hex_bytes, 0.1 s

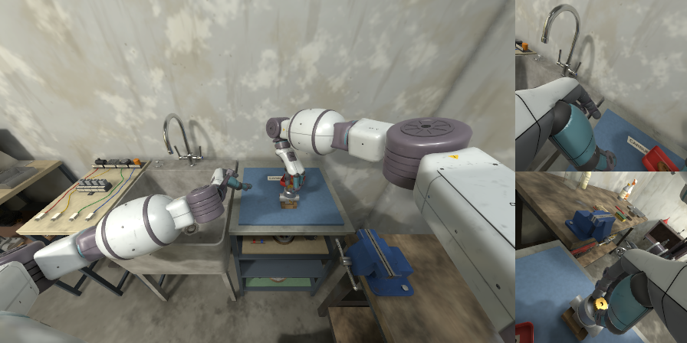R 146 515 548, -1 100 0, 36 1 -93, 16, tips 16 39 152, 34 73 154, 9 77 154. L -68 464 521, 62 57 54, 66 -1 -75, 45, tips 21 -13 153, 21 -103 155, 9 -55 92. Camera 654, 0 62 78, 100 0 0

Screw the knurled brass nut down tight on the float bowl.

8068018027FE7F9A80FEB800800800800800800800800800803803804800800800A0D800800800800800800800800800
